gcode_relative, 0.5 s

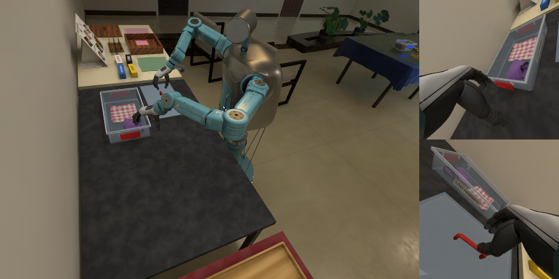R 518 -190 105, 4 1 -100, 97 25 4, 36, tips 15 21 125, 24 72 125, 6 72 125. L 594 248 162, 10 -4 -99, -92 37 -11, 88, tips 15 4 125, 24 -99 125, 6 -98 125. Base. Camera 527 1049 850, -22 -69 -69, -98 19 12

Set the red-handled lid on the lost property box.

T1 G91 G1 X-3.4 Y-3.8 Z-43.1 A0.0 B0.0 C0.5 S35.7
T2 G91 G1 X0.0 Y0.0 Z0.0 A0.0 B0.0 C0.0 S88.5
